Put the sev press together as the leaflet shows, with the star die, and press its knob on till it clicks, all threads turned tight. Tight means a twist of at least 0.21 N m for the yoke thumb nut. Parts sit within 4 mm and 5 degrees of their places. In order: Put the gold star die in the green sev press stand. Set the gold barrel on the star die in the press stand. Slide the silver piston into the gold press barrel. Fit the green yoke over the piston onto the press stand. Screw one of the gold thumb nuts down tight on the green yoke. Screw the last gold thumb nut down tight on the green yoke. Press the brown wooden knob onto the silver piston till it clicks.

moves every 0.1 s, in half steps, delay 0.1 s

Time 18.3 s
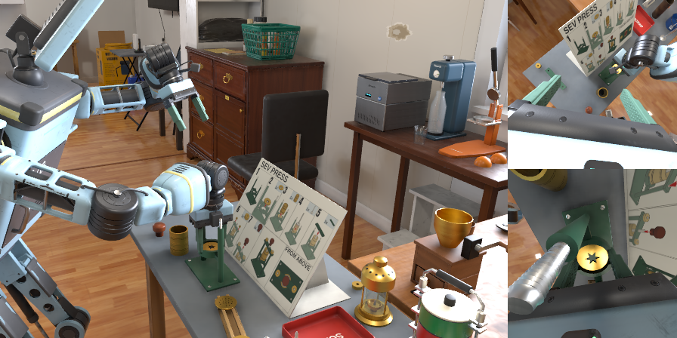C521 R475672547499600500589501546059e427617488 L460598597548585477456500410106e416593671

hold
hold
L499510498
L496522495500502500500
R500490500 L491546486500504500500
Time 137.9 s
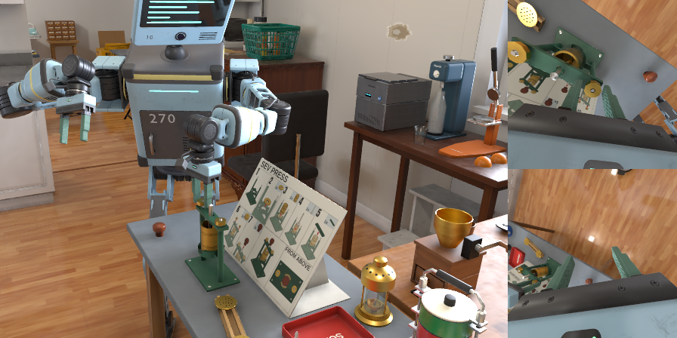C521 R374608582501587450412525541070e308593636 L469645560499600499422500563038e518596619

L500500500500390500500
L500500500500390500500
L500500500500390500500
L500502500502390499500
L500500500502390499500
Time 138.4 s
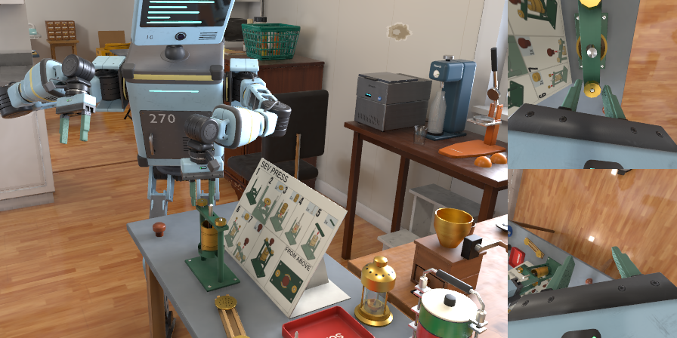C521 R374608582501587450412525541070e308593636 L469645560499600499407499464038e518597619

L500500500500390500500
L500500500500390500500
L501500502500390500500
L500500500502390499500
L500500500502396499500
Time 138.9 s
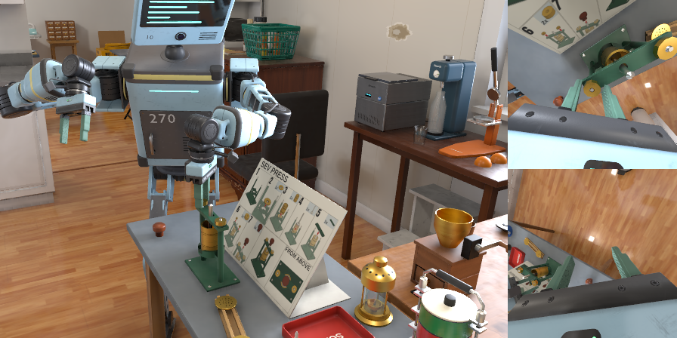C521 R374608582501587450412525541070e308593636 L469645560499600499484499401038e518599619

L498500501500436500500
L500500500500478500500
hold
L500500500
hold
hold
